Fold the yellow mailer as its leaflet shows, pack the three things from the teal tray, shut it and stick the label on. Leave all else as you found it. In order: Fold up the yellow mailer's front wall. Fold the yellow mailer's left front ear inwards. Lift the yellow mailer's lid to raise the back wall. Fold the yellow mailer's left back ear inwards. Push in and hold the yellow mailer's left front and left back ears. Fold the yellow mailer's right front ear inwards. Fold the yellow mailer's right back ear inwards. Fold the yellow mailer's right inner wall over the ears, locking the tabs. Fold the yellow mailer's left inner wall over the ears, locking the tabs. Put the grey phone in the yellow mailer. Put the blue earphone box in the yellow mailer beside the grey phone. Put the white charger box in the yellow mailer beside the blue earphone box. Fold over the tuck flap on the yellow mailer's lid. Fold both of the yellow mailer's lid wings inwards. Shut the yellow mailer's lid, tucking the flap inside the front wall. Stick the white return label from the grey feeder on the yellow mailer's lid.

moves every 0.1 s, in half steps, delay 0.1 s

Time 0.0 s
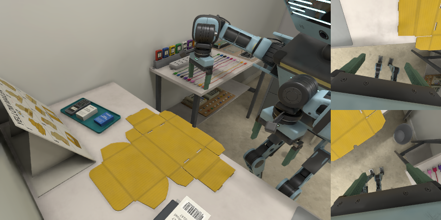C536 R539610449499600500453500588110e562567523 L584618358499600501454499589110e640574307

hold
R500496500e496508497 L500496500
R500482500e492516497 L500482500e496506502
R500468500e492512497 L500466502e497504504
R500456500e491502493 L500456502e495490507
R500446500500500502500e493494489 L500446502e497478508
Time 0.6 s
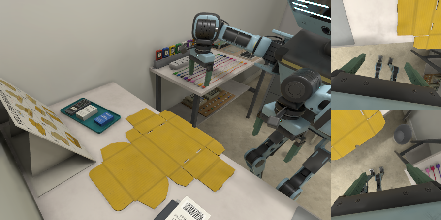C536 R539604449499600500453500588110e560569522 L584611359499600501454499589110e640574307

R500452500e495490491 L500454500e499476506
R500464500e497488494 L500466500e501478504
R500472500e499486496 L500472500e502478504
R500464500e499482494 L500462500498500502500e503472506
R500454500e499476492 L500454500e503466506
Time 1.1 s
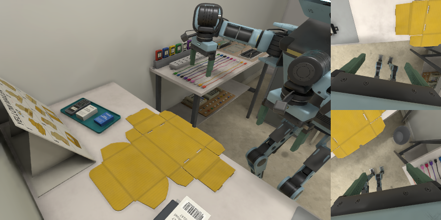C536 R539591449499600499453500588110e559565520 L584599358498600500454499589110e639567309

R500454500e499474492 L500454500e503466506
R500460500e499478492 L500460500e503470506
R500464500e499482490 L500464500e501472508
R500470500e501484492 L500470500502502498500e503472508
R500484500e501492494 L500486500e503484506
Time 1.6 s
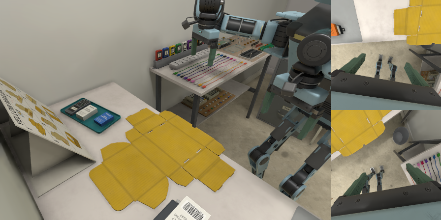C536 R539581449499600499453500588110e559559517 L584589358499600500454499589110e640558311

R498500500502500498500e499502494 L500500500e502500502
hold
R500498500500500500500
hold
hold
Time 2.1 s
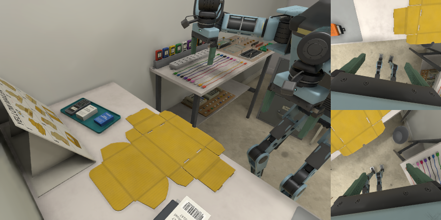C536 R539582450500600500453500588110e559560517 L584590358499600501454499589110e640558311

B501499500
B506495501
B513489502
B520482504
B526477505
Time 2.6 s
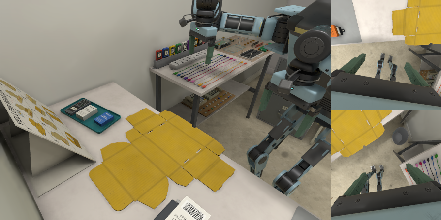C536 R533581450499600500453500588110e552560517 L579589359499600501454499589110e635558312

R496502501 B531472506
B535469506
B538467507
B540465507
B540465507
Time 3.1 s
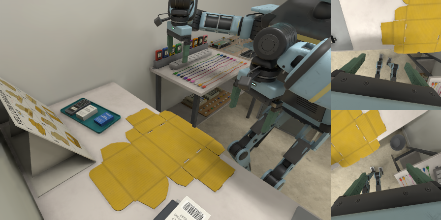C536 R507581452499600500451500587110e526560520 L556589363499600501452499588110e613558317

B539466507
B536468507
B532471506
B528476505
B522481504
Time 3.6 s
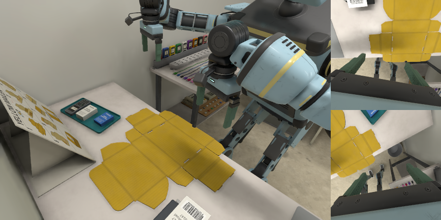C536 R482582454500600500449500586110e499560522 L533589366499600501450499586110e592558321

B515486503
B509492502
hold
hold
hold
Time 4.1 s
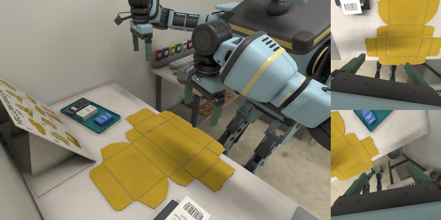C536 R477581454500600500448500585110e493560522 L528589366499600501449499586110e586558322

hold
hold
hold
hold
hold
R522518511491514489500e513498537 L517520490519482492500e531498478
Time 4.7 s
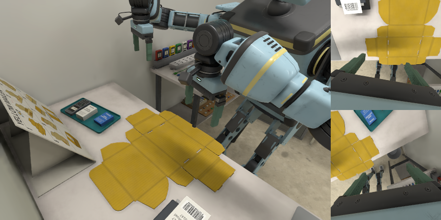C536 R477581454500600500448500585110e493560522 L528589366499600501449499586110e587558322

R541538523481530478500e530498573 L534542480536462483500e559502458
R552546530479538475500e541502587 L541548475544454480500e569524455
R554542527478538473460e545510581 L540544479548454480460e568544461
R558528513478538467460 L528530494554448477460
R564516496477540459460 L515514510557440476460
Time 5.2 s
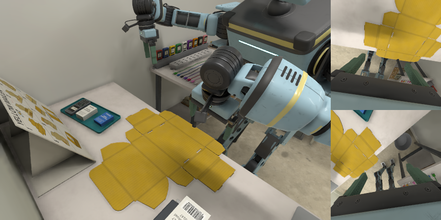C536 R488591460517597481476522594100e503561542 L537599362508593537422483560101e603565312

R567508487474540457460 L510504517559436476466
R565504486474540457460 L507500519561436476500
R555488477476542453460 L492484519557442476500
R542474466477542448464 L476468519554446477500
R535468461477542448500 L466460520553450475500
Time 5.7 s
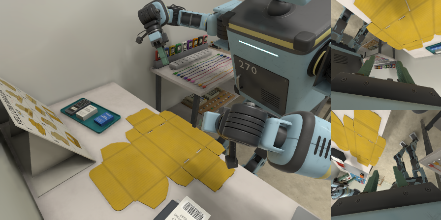C536 R505591456541576450526542587026e512563554 L537598366491559580401487498060e618577309

R531466460477540448500 L464460519553452475500e530520498
R515458458479542446500 L462458515551456475500
R495452458479542444500 L459456507549460476500
R482450458478542442500 L456456506549462474500
R477452459480544442500 L454456504549462474500
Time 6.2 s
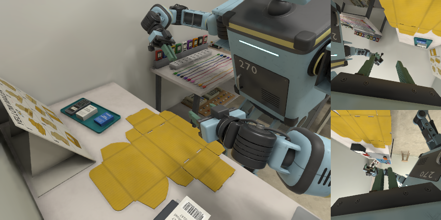C536 R509580445546540421575530559012e517563558 L527586370464522590411522459060e622583309

R465458462483542444500 L456458502549466474500
R451464466485538443500 L457462497547470474500
R441466467485538443500 L455466496547472474500
R440468469485538445500 L455468496547472474500
R436480474487536447500 L457474493547474472500
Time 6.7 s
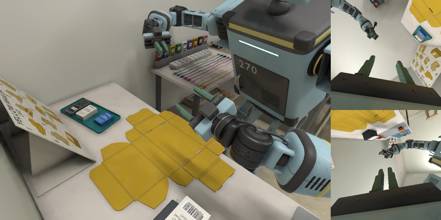C536 R497569435525508404596488524012e516565558 L515576370440495580435562455060e622587311

R433492478491534447500 L461480493547478472500
R427498481491532447500 L461484493545478472500
R427500481491532449500 L461486493545478472500
R431510481493530448500 L465492494543480472500
R433522482493528448500 L467502496543482472500
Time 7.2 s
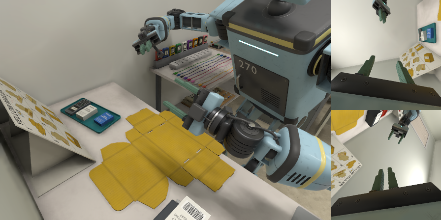C536 R478567429495495400582442499012e512569554 L504570368422483560463590478060e619589312

R433528482495528448500 L467506496541482471500
R431534481497530444500 L467512498544480468500
R422556470497536430500 L464528503555474457500
R416590458501540411500e462540440 L463558509563468440500e465504513
R431614446508540404500e456536425 L474582519562464430500e457502514
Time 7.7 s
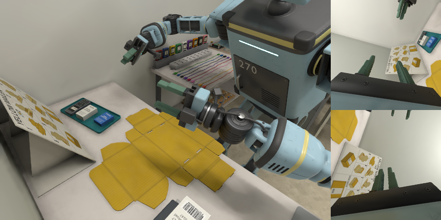C536 R459579422465504406533407484012e506576543 L495575367407489536497598520060e613590315

R460628439516536403500e455526415 L494606533555464424500e454502518
R497626432523528408500e456516407 L518612548543468424500
R531622427528520416500e459510400 L542610557532472423500
R563608423532510423500 L564606562521474425500
R587588424533500429500 L583598562509478428500
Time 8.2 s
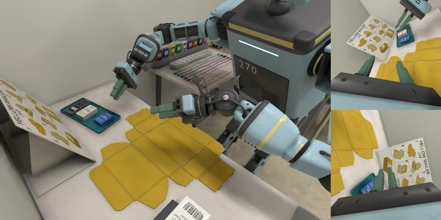C536 R456612404467554423449421467012e495581518 L498603379412544514543564564060e600591320

R607564426532492433500 L600584558499480432500
R622546430530486438500 L611570550491482433500e448492533
R629526435527482444500 L622552539480484438500e444486535
R633508437524478449500 L629536528471486443500e442482538
R640494442522474451500 L629518514463490450500e436448534
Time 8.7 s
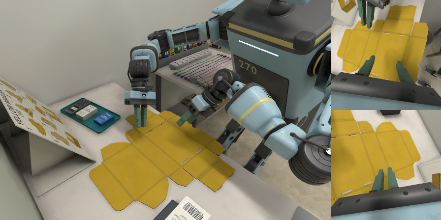C536 R487625385514580442422473443012e492583491 L527622394452587498561536571060e586589329

R633482451518474455500 L617498499458492457500e433414529
R585484471510482470500 L574494493470494474500e456434520
R531494490 L526496495
hold
hold
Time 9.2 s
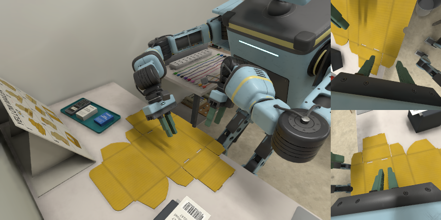C536 R510623377543579456429500430012e494584478 L547623395475594476567534566060e577578333

L498500500
hold
R500516500 L498516500e498494500
R502546500 L498542500e496484501
R506570499 L500560498e496480501
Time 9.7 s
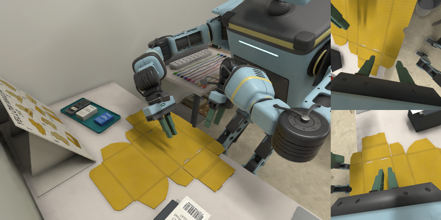C536 R510627377543579456429500430012e495586478 L547627395476594476567534566060e577576333

R506574499 L500566498e498498502
R506570499 L500566498e502522504
R502560500 L500566500500502500500e505534505
R500540500 L498550500
R500522502502502502500 L500524500
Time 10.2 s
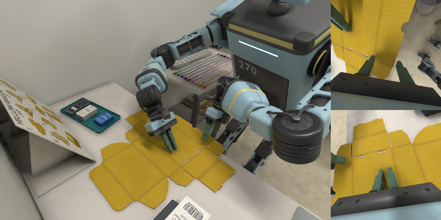C536 R511641376543578455429499430012e498593478 L546644395475594476568534565060e577580334

L500508498
hold
R501522504504500499500 L498500498
hold
hold
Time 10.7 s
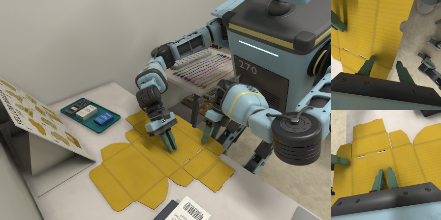C536 R511641376543578455428499430012e498593478 L547645395475594476568534565060e578581334

hold
hold
L498500498
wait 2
R501528504 L486500488
R501534504 L477498479
R501536504 L479484480
L484468486
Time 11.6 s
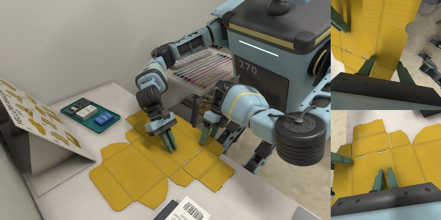C536 R511641376543577454428499431012e498593478 L544643393476594477568534565061e579579332

L480456482
L473452477
L468460472
L466474470500498502480
L462486469504498498500e510480487
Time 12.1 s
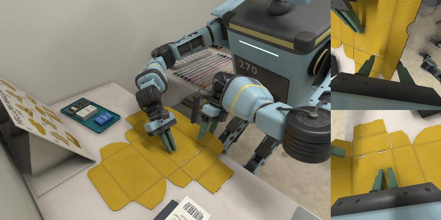C536 R510641376542577453428498431012e498593478 L540633388476595477569533565061e580573329

L461496465507498493500e512484486
L461504465511498489500
L465512466516498484500
L466520468514498486500
L470526470511498491500
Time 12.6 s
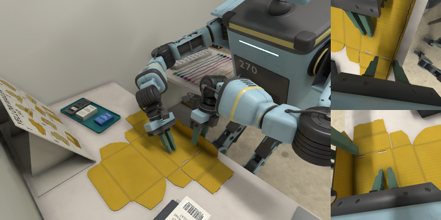C536 R510641376543577453428498431012e498593478 L531634381487598488571517568041e584572326

L481522480
L493514491500500498500
hold
L498506496
L502502498
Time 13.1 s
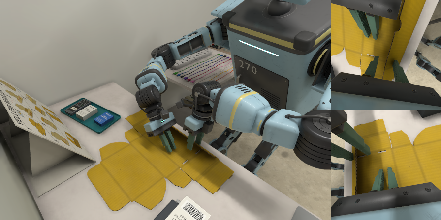C536 R510641376543577453428498431012e498593478 L529636378490599491571514569041e584573325

L517482508
L539460519504500499500
L575448533531502508500
L608450543559504517500e625512419
L627478530567504516500e669528416
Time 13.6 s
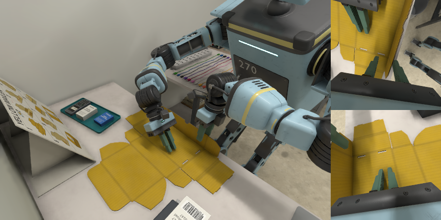C536 R510641376543577453428498431012e498593478 L544626385483598512572504570041e598572316

L619512513558504511460
L575556504535502506500
L524584497
L463566464
L423528431
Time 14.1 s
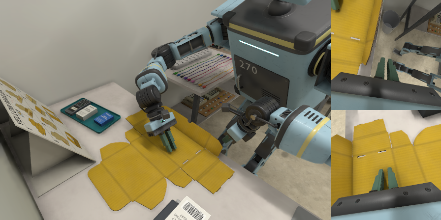C536 R510641376543577453428498431012e498593478 L558638384478590537573490567000e623582309

L413494439e472484502
L422480470e454484506
L426478503e441492514
L433486527e434500521
L447496545
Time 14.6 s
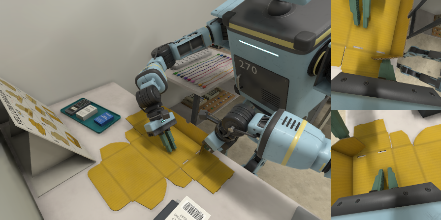C536 R510641376543577453428498431012e498593478 L538634378479590537573490567000e610580312

L465508557
L485518558500500502500
L503522552
L509518535
R505534505 L508510515
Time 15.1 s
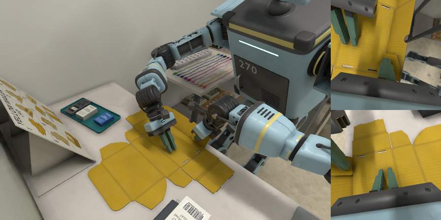C536 R511641376543577454428499431012e498593478 L534637392478590537573490567000e601584317

R505522505 L509492475
R505506505 L512470438
R504492503 L511458416
R498478500504506501500 L511456416500498500500e554462469
R471474492506534501500 L509456414500486498500e553460473
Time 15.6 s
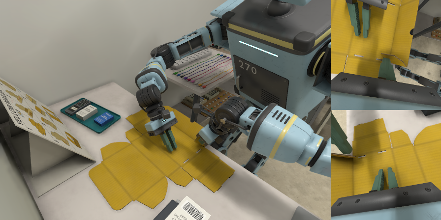C536 R511639377542579455427500432012e497592478 L537630377477590537573490568000e611578311

R442484487512566500540 L501460413501470494540
R428490485514582500540e487470508 L473480417501448490540
R425492483514584500540e490470497 L444500423498428488540
R425496483514584498540e496474482 L427516433496420486540
R425502483514584498540 L420522442496418486540
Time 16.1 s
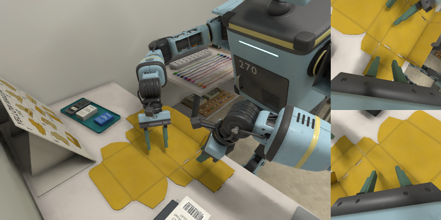C536 R493636372507585448400505495067e495585478 L528626355471593523529486595049e613573309

R425506483514584500533 L416524446496418486531
R427512483514584500500 L416528446496418486500
R427514483514586500500 L417532448496418486500
R431516485514580500500e528488418 L419538450496418488500e418506551
R459520491508550501500 L423542451497428490500e417510557
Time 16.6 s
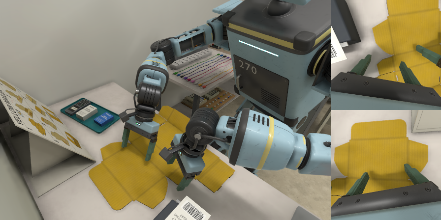C536 R474639367473591468425501566100e500582461 L506634341475597500454488588080e593575319

R486524498 L428542455497442492500e423512562
R500530502 L454544474497466494500e448518549
R502530502500500500500 L483542492498488498500e479516525
R502528504 L498528498
R502528504504500498500 L498514498
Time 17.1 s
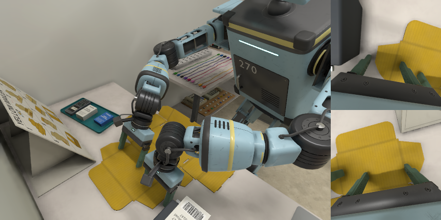C536 R471642367469590470430500572100e502583459 L496644335481598493431491571080e582578329

hold
hold
L491506505
L483502510500504502500
L477500513
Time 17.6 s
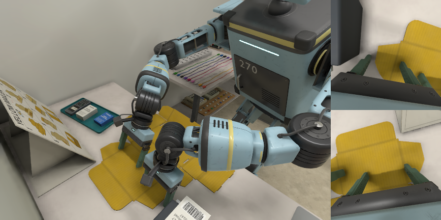C536 R471642367470591470430500572100e501583459 L495644336481598492431492572080e581578330

L483500510
L491496505
L493490507
L489474509504502503500
L486462514511502507500
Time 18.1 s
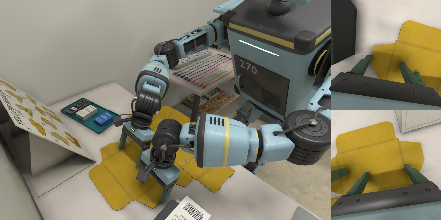C536 R471642367470591470431500572100e501583459 L494641337480598493432491572081e580577331

L481454523522502511500
L479456525529502519500
L497478508519500524500
L517506490505496526500
L522534485501496522500
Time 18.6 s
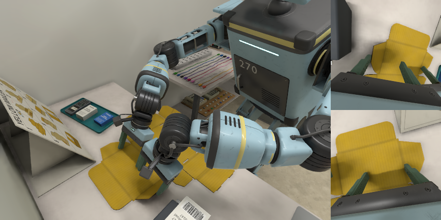C536 R471642367470591470431500572100e501583459 L493634338464593505434471570080e588578324

L513548488500496518500e543528476
L500534500504498514500e525518489
L489508509509500509495
L485486508512502500500
L485482508513506492480
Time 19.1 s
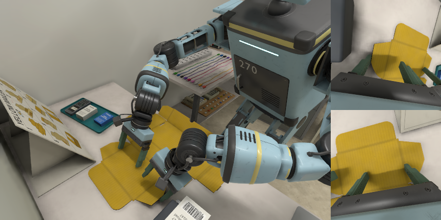C536 R471642367470591470431500572100e501583459 L494638337455589508436462567076e594582321

L481486512513508488500
L480500519514510486477
L487514512512510480500
L496516502509510479475
L501514496504506485500
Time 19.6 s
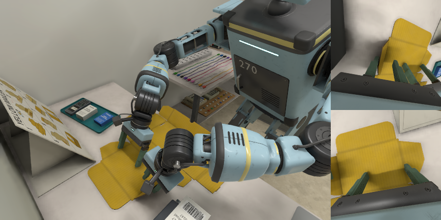C536 R471642367469591471431500573100e501583459 L492638339470593521436465568024e584581327

L505514495
L504510498
L500506498
hold
L498502500500500500481
hold
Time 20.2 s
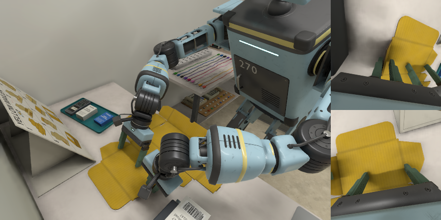C536 R471642367469591471431500573100e501583459 L493640338473594521435466568019e584581328

L498504498
hold
hold
hold
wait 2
R504500501
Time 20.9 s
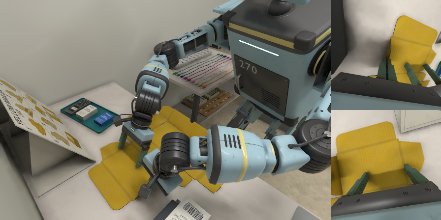C536 R471642367469591470431500572100e501583459 L493639339472594521436465568002e584581328

R511476507
R548466530507498493500
R589474561511500489500e473490554 L502506498
R611492579512502486500e475498560
R613502582514502486500e483506553 L502506500500500498500
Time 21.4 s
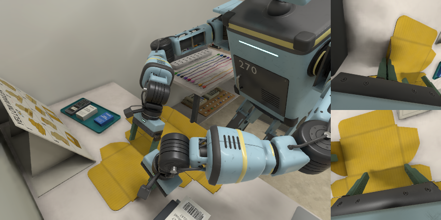C536 R487637378476594477431500573100e496581468 L493639338472594521436465568002e584581327

R617512582514500484500e490512546
R611522577514500484500
R573530551
R529538522505500495500 L502504498498500500500
R505540505 L504490499489500511500
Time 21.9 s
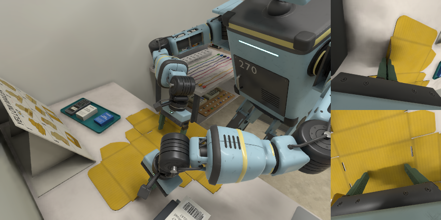C536 R508642394484598485432500573100e495586476 L493639338472594521436465568002e585581327

R500536500 L508470503477500527500
R502538502 L513454510473502538500e570482445
L518450514473504542500e570486451
L523448519474508546500
L530446526474510546500
